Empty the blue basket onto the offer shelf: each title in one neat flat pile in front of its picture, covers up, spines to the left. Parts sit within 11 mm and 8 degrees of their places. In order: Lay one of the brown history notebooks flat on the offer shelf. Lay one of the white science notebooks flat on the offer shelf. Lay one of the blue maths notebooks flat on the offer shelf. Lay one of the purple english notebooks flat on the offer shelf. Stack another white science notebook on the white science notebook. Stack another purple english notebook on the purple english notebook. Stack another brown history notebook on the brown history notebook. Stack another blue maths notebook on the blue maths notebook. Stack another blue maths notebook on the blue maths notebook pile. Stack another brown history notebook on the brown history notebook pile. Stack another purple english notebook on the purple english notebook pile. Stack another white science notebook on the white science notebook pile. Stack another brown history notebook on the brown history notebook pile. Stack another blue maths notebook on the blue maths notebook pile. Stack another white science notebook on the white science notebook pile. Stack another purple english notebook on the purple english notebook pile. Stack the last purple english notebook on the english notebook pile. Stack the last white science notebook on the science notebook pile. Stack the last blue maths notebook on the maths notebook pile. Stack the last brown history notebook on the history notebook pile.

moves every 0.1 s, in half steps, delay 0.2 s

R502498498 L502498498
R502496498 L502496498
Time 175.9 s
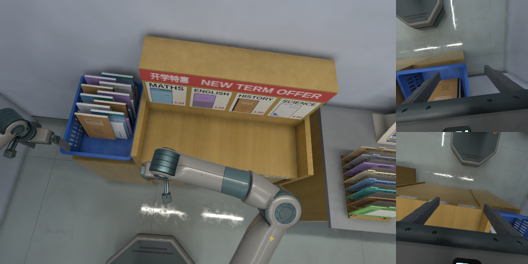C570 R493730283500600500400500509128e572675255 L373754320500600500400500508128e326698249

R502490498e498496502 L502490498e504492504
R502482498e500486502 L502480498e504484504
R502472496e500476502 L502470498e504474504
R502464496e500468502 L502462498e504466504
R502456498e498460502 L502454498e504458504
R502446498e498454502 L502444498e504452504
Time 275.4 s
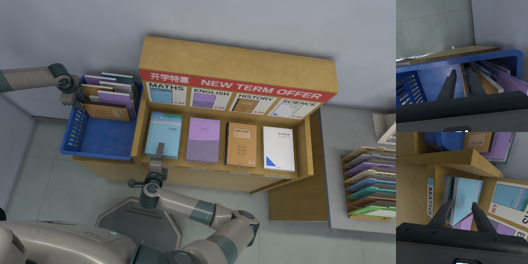C570 R483768319508561579506421561044e558726238 L388784380501600500511499599033e335670332

R500484480510504508500 L532512495
R497476478514506510500 L514506496500500500467
R495470472518508512500e503504468 L502500498
R495468468522508511500
R497466470524510511500
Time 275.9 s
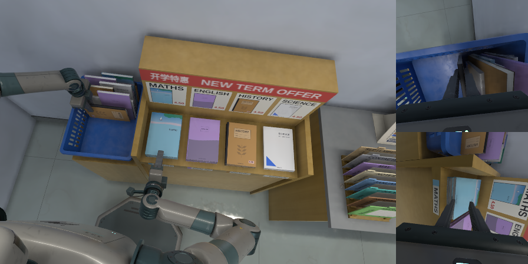C570 R483765314507556582511418556040e559727233 L395787379500600500510500599012e339673334

R497468472524510509500 L500494498
R499468476524512507500 L500480490
R500468480526512507500 L499462476
R500470482526512507500 L497430454
R502470486526512505500 L494400436e440440487
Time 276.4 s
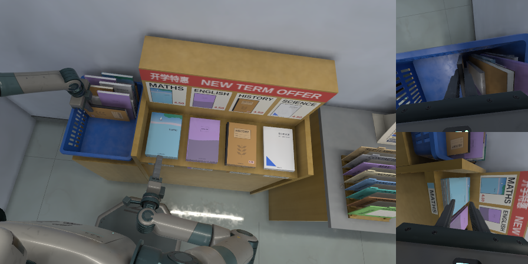C570 R482758308510542590521410539040e557729225 L395786378500600500510500599012e339673334

R502470488526510505500 L494380424e434430482
R504470490526510507500 L494372418
R504472490524508509500 L494372412496498500500
R502474492524506511500 L500374410494494498500
R500472492522504511500e498502498 L516382404490480490500
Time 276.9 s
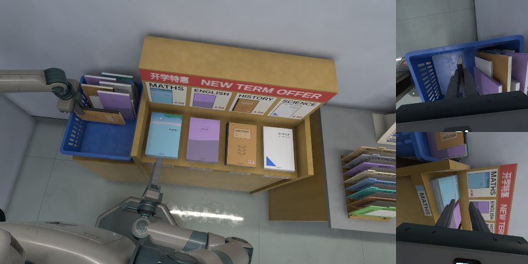C570 R482751305517522596529406517040e552732218 L393760362500600501510499599012e323657328

R500474492522502513500e500502500 L535390397484464482500
R500474492522500515500e504500500 L555402391479446475500
R498474492520498516500 L575412394475436471500e474480479
R498474492518496518500 L600432406473432469500
R498474492518496520500 L622450425473434469500
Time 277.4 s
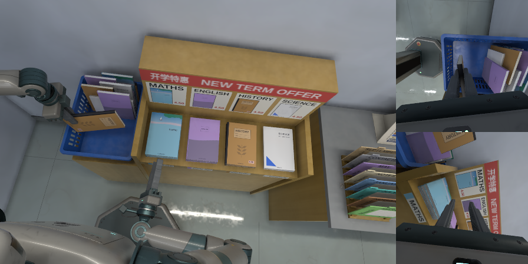C570 R482745304516508598539408501040e552732217 L401737340514599493481510598012e313650322

R496476494517494522500 L641468441473436469500
R496476494515494524500 L653478452475438469500
R496476494515492524500 L661484456475438469500e563548540
R496476494515494524500 L661484460477438469500e573554540
R494474494515494524500 L661484460477436469500
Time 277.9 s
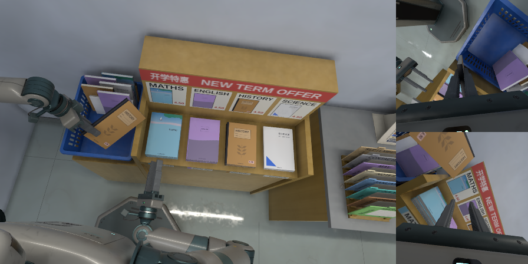C570 R481740303512498599555417492040e554731216 L431730327540591488441535573012e321656327

R494474494515494524500 L659482460477438469500
R494474496515496522500 L655482462477440469500
R494476496514498520500 L645484466479444469500
R494480496512498516500 L615486473483454476500
R496486496508500512500 L581488480488468482500
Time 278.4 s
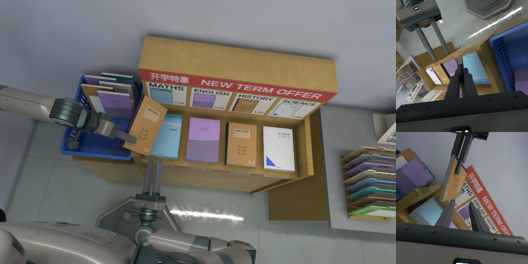C570 R480735302510488599569429485040e555731216 L465727319562579498426559531012e340675333

L542492489494482490500
R498496498502500502500 L518496494
hold
hold
hold
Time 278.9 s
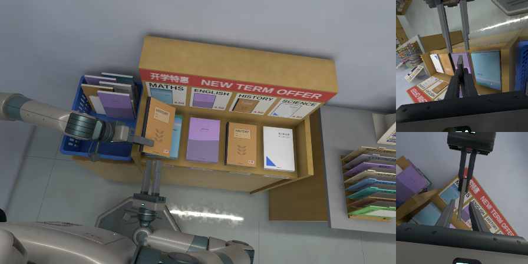C570 R479733302510486598573434483040e554731216 L476726316567574503427566517012e348684332

L500496498502500498500
hold
R500500498e502498508
Re502498508
R500500498
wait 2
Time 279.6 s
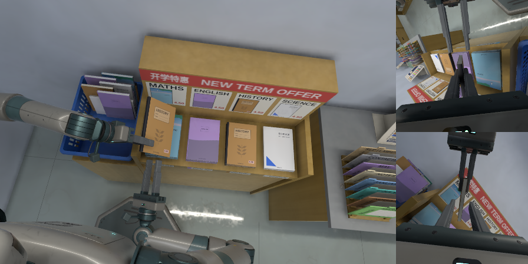C570 R479733302510486598573434483040e554731217 L476726316568573504427566517012e348685332

R501494526
R505490556
R508486578500502500500e499498554
R506486576
R505490552
R501494522500500500460
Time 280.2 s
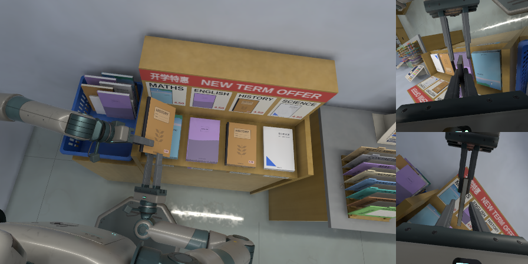C570 R480732312510485598573434483040e554730225 L476726316568574504427566517012e348685332

hold
hold
hold
L500498498500500500518
hold
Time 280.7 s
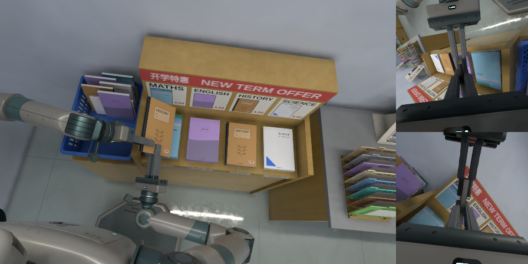C570 R481731317511486598573434483012e554730226 L476726316568574504427566517012e348685332

L500498498
hold
R502498498 L498498498500500500540
R514508498502500498500 L488488498
R532520499500500496500 L474476501502502500500e476468505
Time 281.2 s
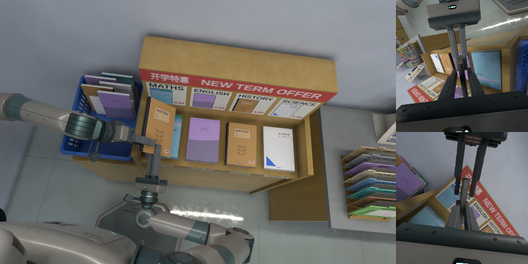C570 R481731317511486598573434483012e554730226 L476726316568574504427566517044e348684332

R568532500496498488500 L454468515506512506500e458438511
R602540498490498480500 L439474533510524512500e448414515
R628540497487498474500 L437498560512540518500
R638538497485500470500e607414477 L442524583511552524500
R640532497483500468500e601406478 L446538599509560528500e505408530
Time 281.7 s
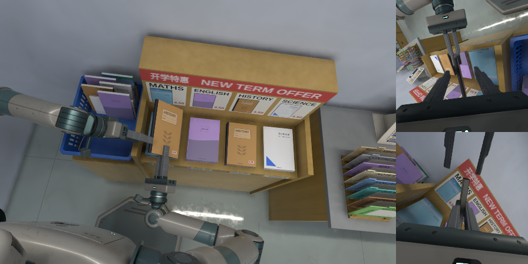C570 R494738317508490599567427487012e568721223 L467721320565576501426562527070e340671334

R640532497483500466500e593404478 L445544605507560528470e529430533
R642532497483498466500e583402476 L443546609509564528500
R646532498483498464500e573404476 L439550611511568528500
R648532500483498462500e565404478 L439550615517574528500
R648534500481500462500e555412479 L437552619527580527500
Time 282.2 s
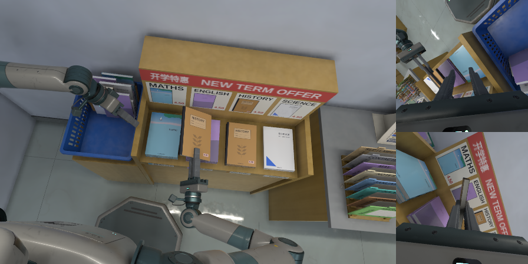C570 R526746317506503600546411500012e589699217 L455731344543588481436544563040e345657341

R646534500481500464500e544420481 L437552625535584527500
R644534500481500464500e534430483 L437554629543588527500
R636538503483500464500e524446491 L441556621543580527500
R620546505485500466500 L449560605539568523500
R592544506487500474500 L464558575530548517500
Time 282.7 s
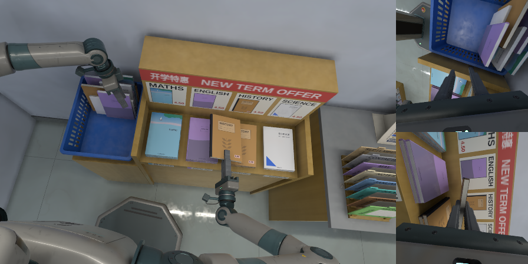C570 R560755317507517598519403516012e599680213 L442743372512598486483516597040e360655346

R560536505490500482500 L479550544518528510500
R530522505496500490500 L490532516
R510510500 L494516502504504502500
hold
hold
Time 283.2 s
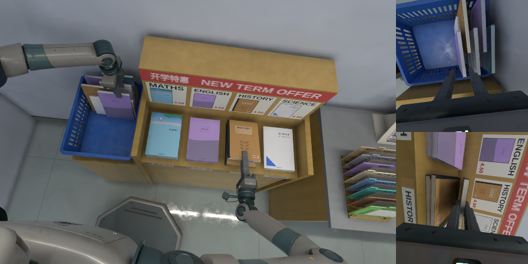C570 R576764319509524597503403524012e600679213 L436754385500600499510501600040e365658346

hold
hold
hold
R496494500
R496492500 L496498498
R496492500
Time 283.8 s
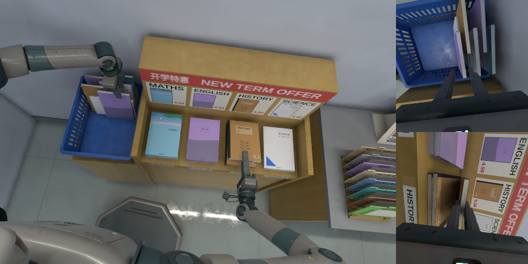C570 R577764319510524597503403524012e600679213 L436754385500600500510500599040e365658346

hold
hold
L496502498
R498504500 L496516498
R498510500 L494536498
R496510500 L496558498
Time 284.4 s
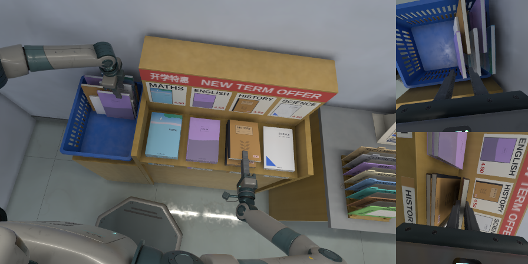C570 R576764319510524597503403524012e600679213 L436755385500600500510500599040e365658346

R496504500500500500540 L496568498
R496500500500500500540 L496564486
R498500498498500500540 L495552472
R498504496480500502514 L495534462e496514496
R500508492460500503500 L493520462
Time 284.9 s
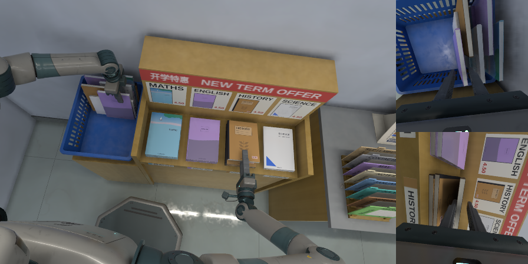C570 R576766320509524597503403524052e599681214 L435768384500600500510500599040e367667344

R498506490448500505500 L495506474
R494506486446500505500e524432513 L496502486500502500460
R491504476458498505500
R491500464472498503500 L498500498500500500500
R491502448484500502500
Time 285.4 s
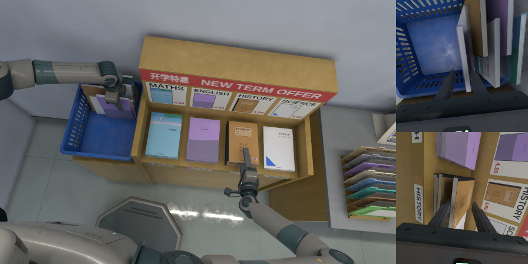C570 R577768318509550586505413550059e603671214 L434771378500600500511500599032e365667344

R493498442494500502481 L498498498
R481496452502498500500 L498486494
R465490471510494500500 L496468486
R432484480522490501500 L495430476
R402476480532488501500 L495396462
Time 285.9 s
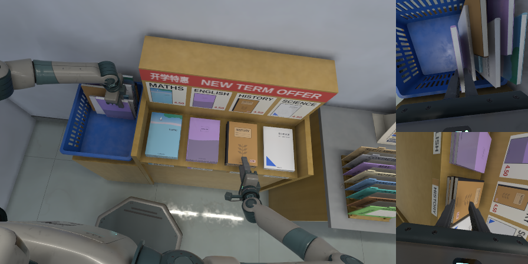C570 R575768308508561579506420560040e605664210 L435771377500600500511500599012e365667344

R379472475540486499500 L493370454
R371470475546486497500e472584511 L493360446e464422503
R370470479548486495500e464596517 L489360444496500500500e462420501
R376468483550488493500e456600519 L489362442490496498500e462424499
R380470487550486493500e450600519 L484372436478490491500e452440493
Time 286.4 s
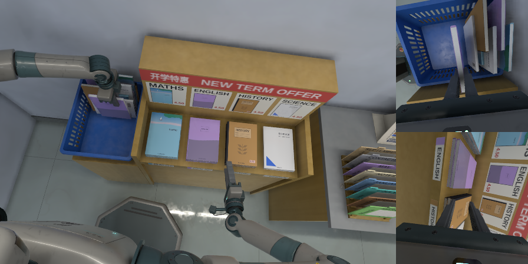C570 R551763303499537593500407537040e600679210 L434746368500600501511499599012e354651345

R382470489550484493500e446598519 L478380429466484487500
R382472491550478495500e445592523 L490402428454478483500
R382472493550476495500e445584531 L512424430448476481500
R382472497550470499500 L549454439447474479500
R382472501550468501500 L583480450447472479500
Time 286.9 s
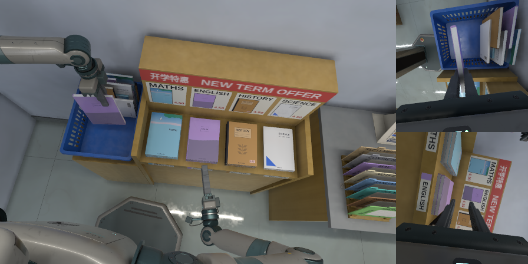C570 R527758301490503599493400502040e591696214 L431722355508598483502517599012e345642342

R380472503548464505500 L605498455447472479500
R380470503548462505500e436560568 L611502459447472479500e558570511
R382468505548462507500e434556578 L609500461449474477500e556572505
R386468505548462507500e430552582 L603500462451474479500e554574501
R406474506538470507500e438542569 L585500470460478483500e544564499
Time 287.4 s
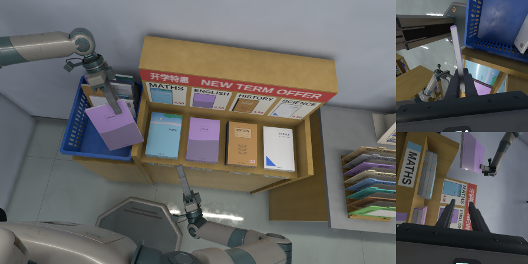C570 R498751301464462585501408460040e574715228 L451718343533577446488560579012e353656344

R432478504528478505500e453526553 L561498477470484487500e532548497
R462488501514488502500 L532496487484492492500
L514498492492496496500
hold
R500498498500500500500
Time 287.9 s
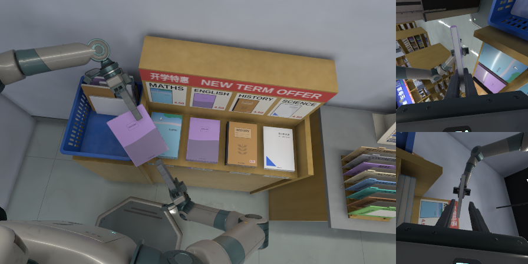C570 R481746303452442566514421441040e565721238 L466718338548558434487579560012e359665343

L498496498
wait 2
L498496496498500500500
R500500498
hold
R500500498
hold
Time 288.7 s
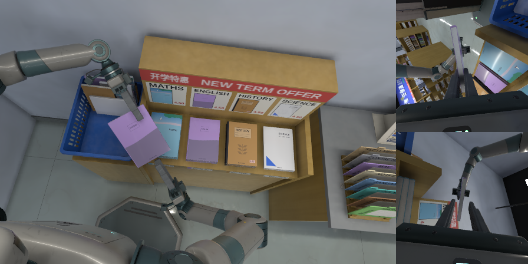C570 R481746303452442566514421441040e565721238 L466718338549557434486579559012e359666343

hold
R486484518502500500500
R469468537
R459454553
R459452551
R471466533
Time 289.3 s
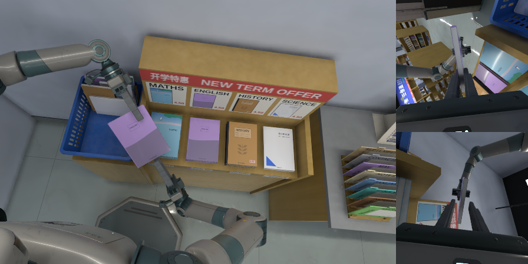C570 R477742308452442565514421440040e564721241 L466718338549557434486579559012e359666343

R486482514500500500461
hold
hold
hold
L498498498500500500518
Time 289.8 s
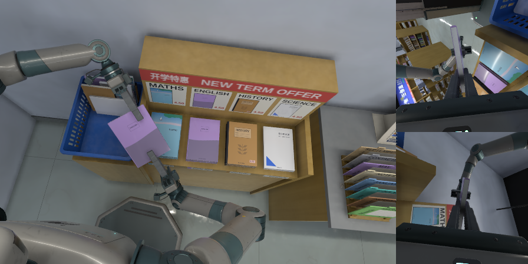C570 R474738313452442565514421440012e563720243 L466718338548558434486579560012e359665343

hold
hold
hold
R502498496 L498498500498500500540
R508504490 L492490510
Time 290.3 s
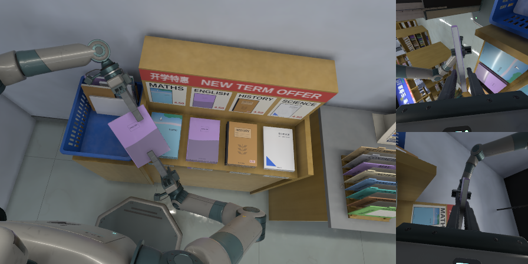C570 R474738313451442566514421441012e564720243 L466718338548558434486579560030e359665343

R520514482498502500500 L481482522502500500500
R541524479488508500500e519494474 L469480543508500504500
R561532479478516501500e531488459 L461492561518502510500
R578532488468524501500e541480447 L460524569532504519500
R588530498462528501500e547472441 L462556571543508525500
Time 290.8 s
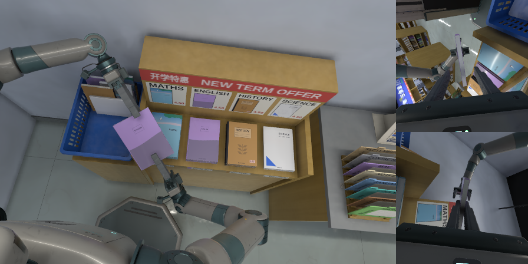C570 R480742310455447572511417446012e567719238 L462716345547561437484576563070e358662344

R592522508460530501500e549466445 L466578571553510527500
R590520514458530501500e547464451 L466584573557512525463
R588518520458532501500e543464459 L466584575557508527500
R585518524458532501500e539462467 L464582575555502531500
R585516528458532501500e537462477 L464580575551492535500
